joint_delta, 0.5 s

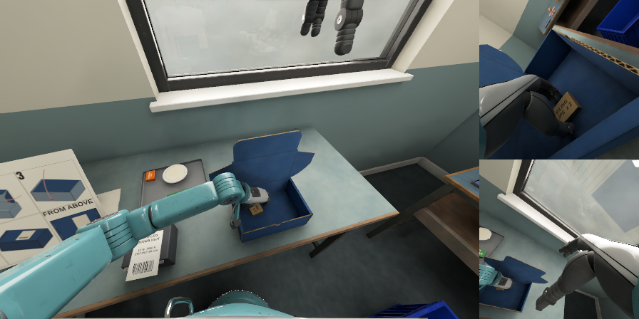R joints 143 31 -81 101 -79 102 -108, 397 -108 544, 0 0 -100, 100 0 0, 96, tips 15 -12 123, 21 106 124, 4 106 125. L joints 47 14 -70 95 34 -60 -3, 434 -55 19, 18 7 -98, -34 94 1, 58, tips 15 -12 124, 21 -87 125, 4 -83 126. Torso joints 341. Base. Head 0 46. Camera 137 0 577, 69 0 -72, 0 -100 0

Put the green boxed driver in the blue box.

L597516540606659391429498t500500500i500505501m500500500
